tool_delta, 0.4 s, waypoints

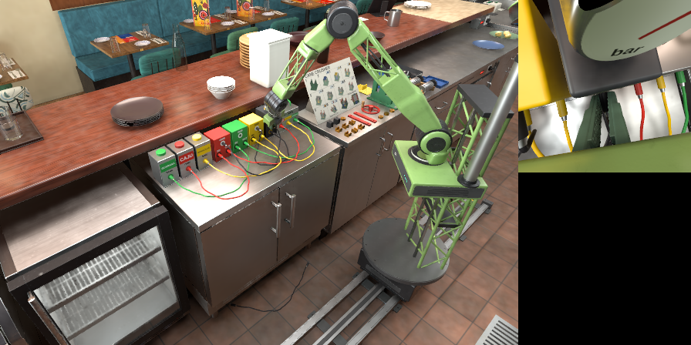R 62 975 1650, -5 88 47, 73 -29 62, 12. Base. Camera 1913, -1 61 79, 100 1 0

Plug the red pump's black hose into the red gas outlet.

R498500497499499500515 B500500501
